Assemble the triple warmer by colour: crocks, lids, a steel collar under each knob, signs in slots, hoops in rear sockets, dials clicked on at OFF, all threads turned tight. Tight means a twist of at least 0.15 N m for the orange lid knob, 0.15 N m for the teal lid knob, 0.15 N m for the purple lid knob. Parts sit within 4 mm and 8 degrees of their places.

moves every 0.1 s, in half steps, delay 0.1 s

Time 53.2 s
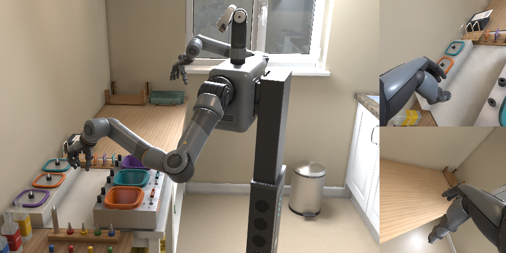C521 R488638790499600501437499578096t517487622i529606623m506607625r482607621e592607766 L391680605499600504592502462035t517479623i526427625m506427625r487460567e492650550

L448504484498462500500
L446504484498462500500
L446504484498462498500
L446504484498462500500
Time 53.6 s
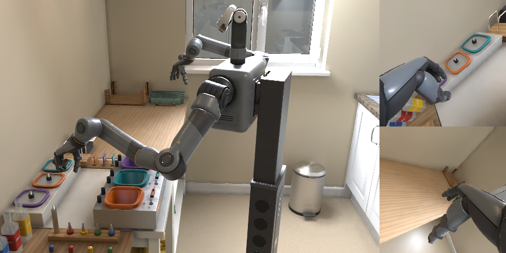C521 R488638790499600501437499578096t517487622i529606623m506607625r482607621e592607766 L379680601500600502599501490035t517479623i526427625m506427625r487460567e484651558

L446506486498462500500
L446508484500462500500
L448508484500462500500
L448510484498462500500
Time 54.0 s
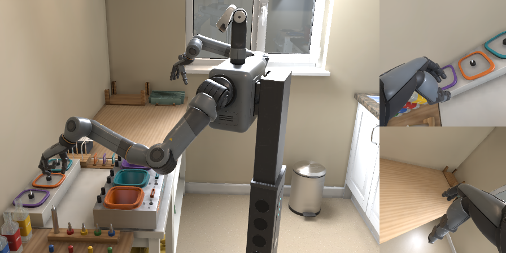C521 R488638790499600501437499578096t517487622i529606623m506607625r482607621e592607766 L369682598500600502599500515035t517479623i526427625m506427625r487460567e476650567

L446510486498462500500
L446514484498462500500
L446516484498462500500
L446520484498464500500
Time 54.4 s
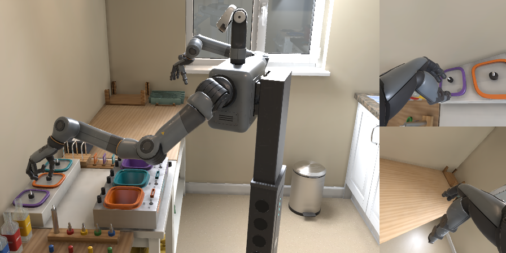C521 R488638790499600501437499578096t517487622i529606623m506607625r482607621e592607766 L357685595500600501590499543035t517479623i526427625m506427625r487460567e466645579

L449526486498466500500
L455530487498470500500
L471526492500480500500
L484520496500490502500
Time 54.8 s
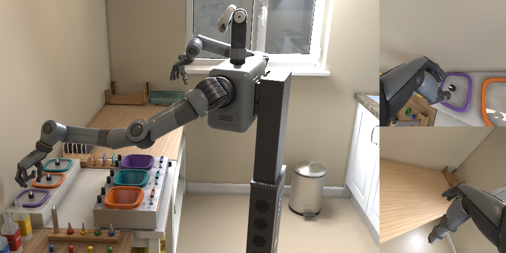C521 R487638790499600501437499578096t517487622i529606623m506607625r482607621e592607766 L348691593501600501579499562035t517479623i526427625m506427625r487460567e457636593

L494514497500496502500
hold
hold
hold
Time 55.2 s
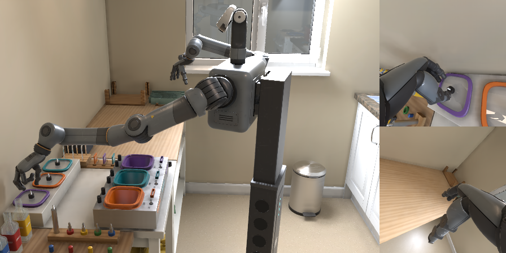C521 R488638790499600501437499578096t517487622i529606623m506607625r482607621e592607766 L347692592500600500578499563035t517479623i526427625m506427625r487460567e456634595

hold
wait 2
L502514498
L505530497
L504540499500498500500
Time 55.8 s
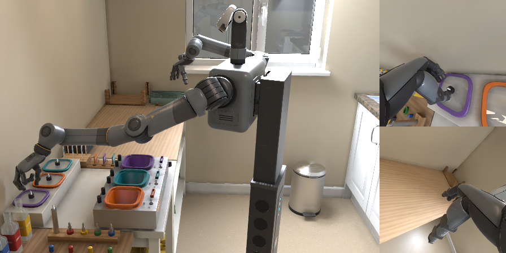C521 R488638790499600501437499578096t517487622i529606623m506607625r482607621e592607766 L348694592501600500578499563035t517479623i526427625m506427625r487460567e456635596

L502542500t500497500i500503500m500503500
L500532502t500491500i499509500m500508500
L500518502t500488500i499512500m500512500
Lt500494500i499506500m500506500
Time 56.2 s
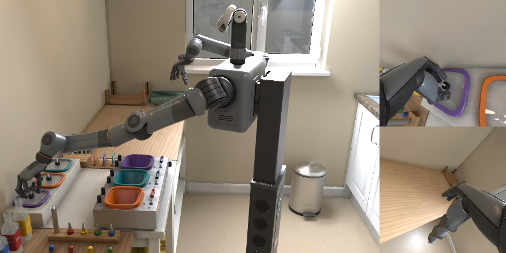C521 R487638790499600501437499578096t517487622i529606623m506607625r482607621e592607766 L348702592501600500577499563021t517472624i525435625m506434625r487460567e455632603

Lt501489497i500506498m500505498r500500498
Lt503476490i499512495m500511494r500500497
L500500498t505462481i498520492m500518491
Lt505462480i498521492m500519491r500500497
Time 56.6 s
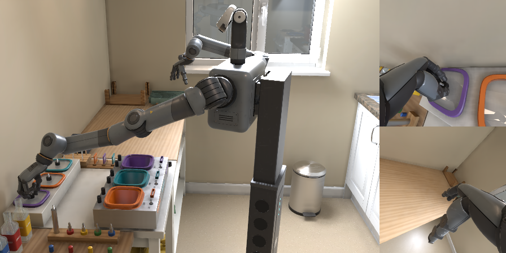C521 R487638790499600501437499578096t517487622i529606623m506607625r482607621e592607766 L348703592501600500577499563012t517466622i525438624m506437623r487460565e455632603

Li498522491m500520490r500500497
L502498502t506463480r500500497
L502484502r500500497
L504464503t507464481r500500497
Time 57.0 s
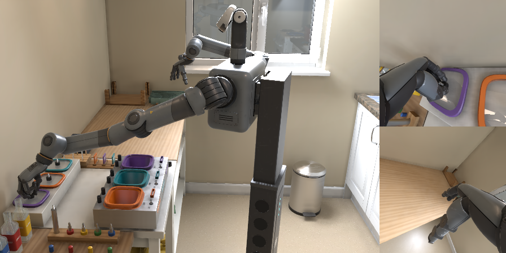C521 R488638790499600501437499578096t517487622i529606623m506607625r482607621e592607766 L348702592500600500577500563011t516465622i525438624m506437624r487460562e456633601

L517446511e524542461
L535438523t506466483i498520492m500519491r500499497
L555440535
L572450547t506467484
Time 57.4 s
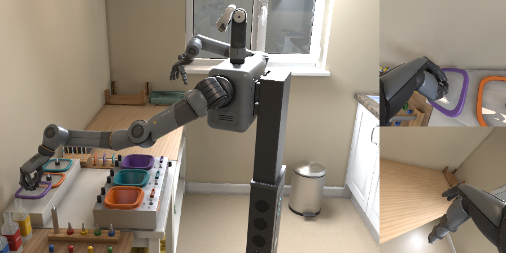C521 R487638790499600501437499578096t517487622i529606623m506607625r482607621e592606766 L353691596500600500577500563011t516465622i525438624m506437624r487459558e463644592

L580464557t506468484r500499499
L584472559i498519492m500518491
L586480561t506468485r500499499
L586484561
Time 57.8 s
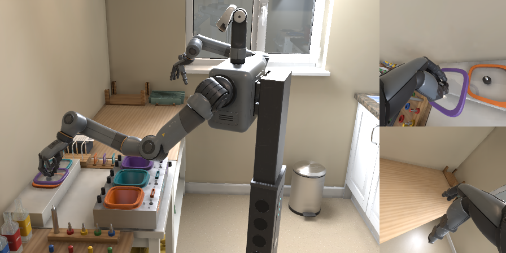C521 R487638790499600500437499578096t517487622i529606623m506607625r482607621e592606766 L370683607499600500577500564011t516466622i525438624m506437624r487458557e473655589

L587486564
L587488564
L587492564
L589494564t505469485m500517492
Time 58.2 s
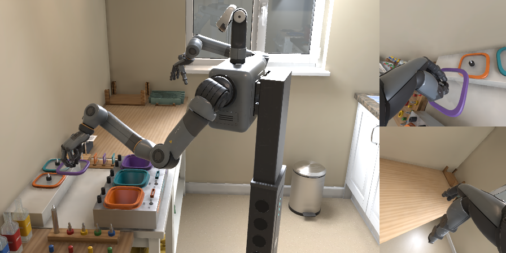C521 R487638790499600501437499578096t517487622i529606623m506607625r482607621e592606766 L391680622500600500577500564012t517466622i525438624m506437624r486458556e483663592

L589496564e536522516
L587498564e534520517
L587502566e535518521
L589504566e530514517
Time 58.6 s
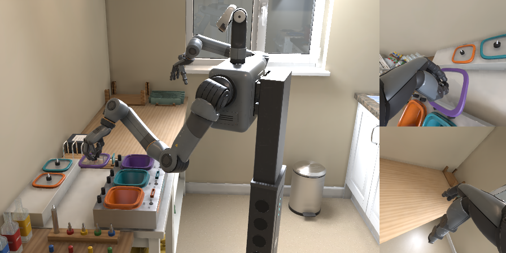C521 R488638790499600501437499578096t517487622i529606623m506607625r482607621e592606766 L408679633500600500577500564012t517466622i525438624m506437624r486458556e491668595

L589506564e533514521
L587508564500500498500e554520547
L589512564e572520561
L587516564e575514556
